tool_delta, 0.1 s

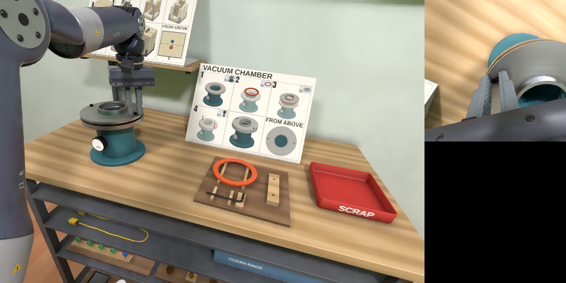R -207 243 599, 0 100 -2, -86 -1 -50, 14. Base. Camera 405, 4 48 88, 100 -8 0

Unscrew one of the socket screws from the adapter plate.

R499500501501499495486 B500500500
